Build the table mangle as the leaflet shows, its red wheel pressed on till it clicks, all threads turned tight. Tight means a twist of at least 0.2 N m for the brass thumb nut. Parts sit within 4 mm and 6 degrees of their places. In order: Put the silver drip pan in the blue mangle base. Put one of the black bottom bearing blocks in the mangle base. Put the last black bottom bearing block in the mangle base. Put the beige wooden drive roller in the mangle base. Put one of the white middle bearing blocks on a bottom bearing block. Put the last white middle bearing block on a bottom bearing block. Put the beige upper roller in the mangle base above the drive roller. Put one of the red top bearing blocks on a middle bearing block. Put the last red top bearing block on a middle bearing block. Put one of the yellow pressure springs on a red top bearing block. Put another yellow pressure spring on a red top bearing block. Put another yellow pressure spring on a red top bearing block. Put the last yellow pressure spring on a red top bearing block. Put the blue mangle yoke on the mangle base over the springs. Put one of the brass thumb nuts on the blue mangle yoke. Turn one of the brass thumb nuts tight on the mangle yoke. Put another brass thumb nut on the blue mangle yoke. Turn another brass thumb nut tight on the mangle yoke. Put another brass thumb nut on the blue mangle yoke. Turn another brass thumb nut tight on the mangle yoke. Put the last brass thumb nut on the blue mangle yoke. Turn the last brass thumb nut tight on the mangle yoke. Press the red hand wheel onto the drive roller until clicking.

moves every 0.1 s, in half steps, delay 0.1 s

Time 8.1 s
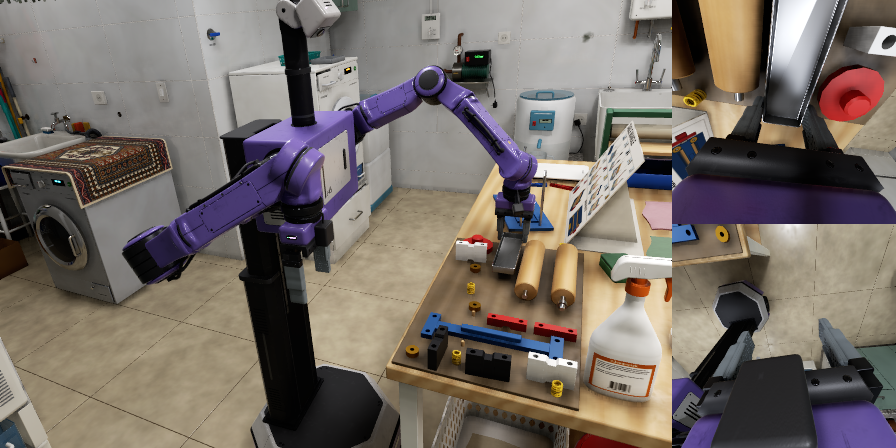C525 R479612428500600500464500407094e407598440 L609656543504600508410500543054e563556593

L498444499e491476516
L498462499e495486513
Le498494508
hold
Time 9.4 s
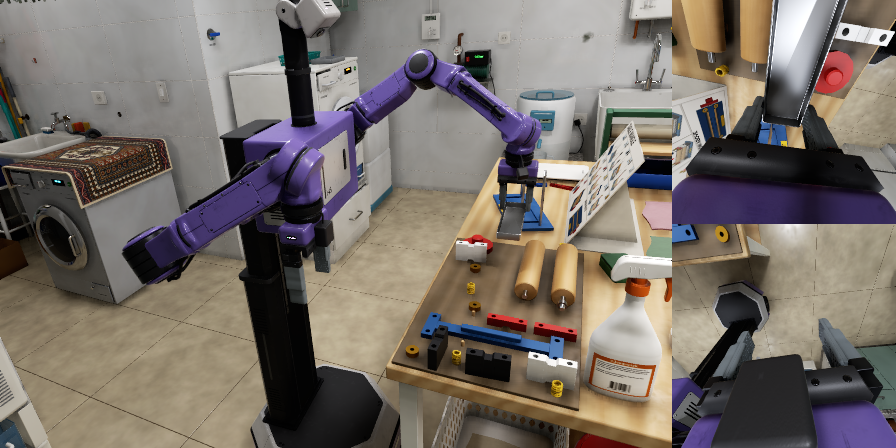C525 R479612427500600500464500407094e407598440 L610632545503600508408500539054e558546598

L535390586500486500500e479464562
L539406602500486500500e482474565
L545418612500486500500e485482565
L549432621500486500500e489490565
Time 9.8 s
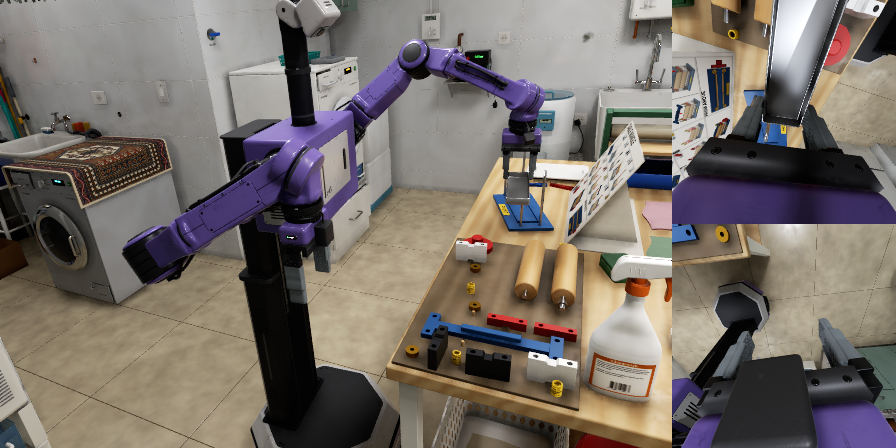C525 R479612428500600500464500407094e407598441 L615615559503600508405500532054e554539608

L553444626502486501500e493498562
L553456630502486501500e499506559
L554468633502486501500e501512556
L555478636500486500500e502516554
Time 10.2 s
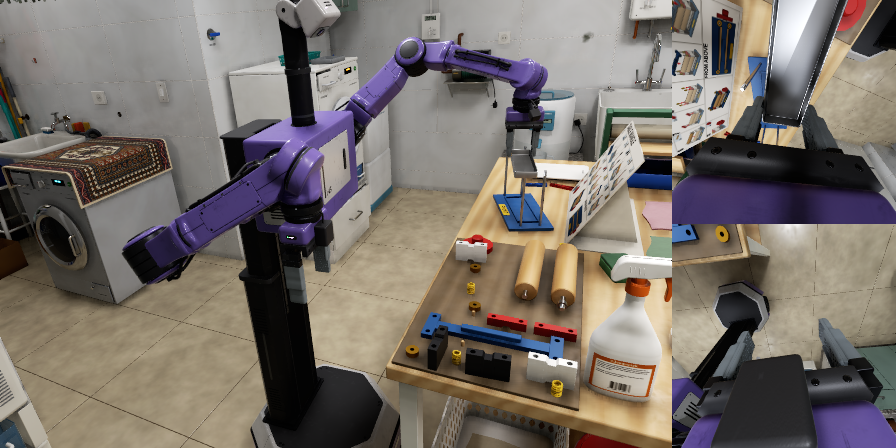C525 R479612428500600500464500407094e407598441 L623607578502600508403499525054e553539618

L555486636500486500500e508522548
L555496636500486500500e512528544
L554504633500486500500e515534538
L548516619500488500500e517534530
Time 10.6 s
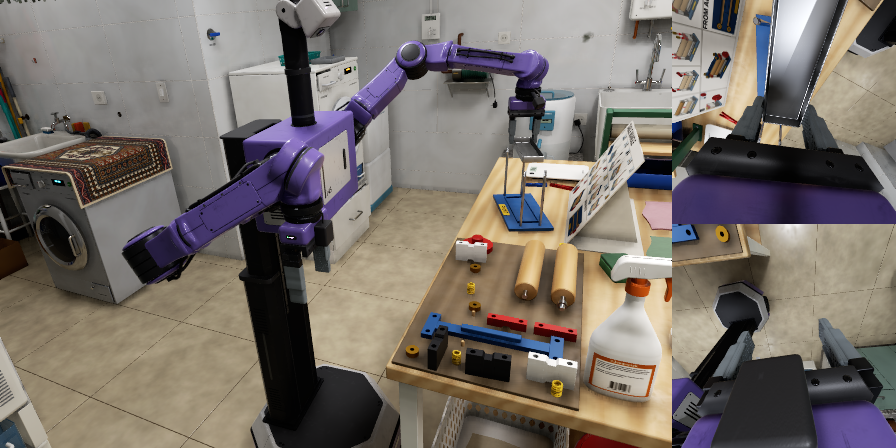C525 R479612428500600500464500407094e407598441 L632604600501600508402499518054e554542626

L541524599500490500500e517534523
L528528568e514526517
L516530541e509518512
L506524517e505510507
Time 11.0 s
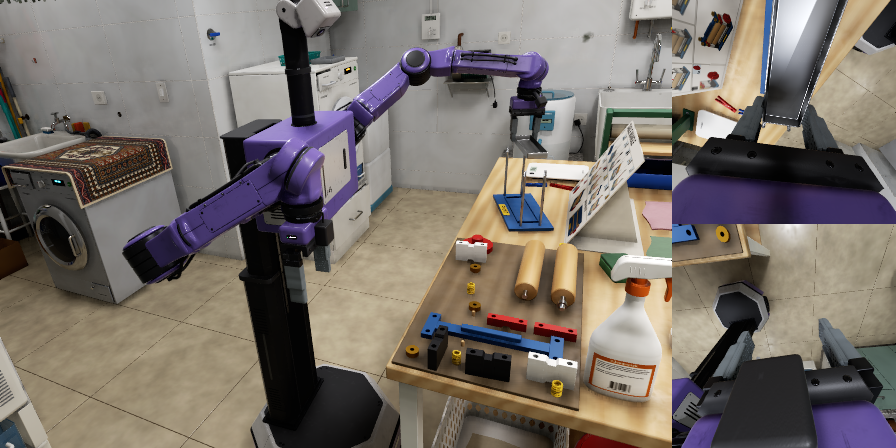C525 R480612428500600500464500407094e407598441 L638608615500600508401499513054e556547630

L502516505e502506505
hold
hold
L500500500500500500500
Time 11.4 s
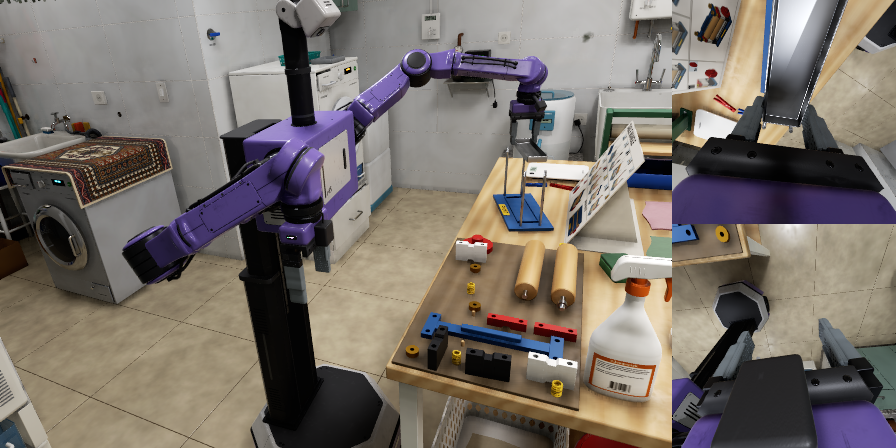C525 R479612428500600500464500407094e407598441 L639611616500600509401499512054e557548631

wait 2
L500502512
L502508526
L504532539
L504560541
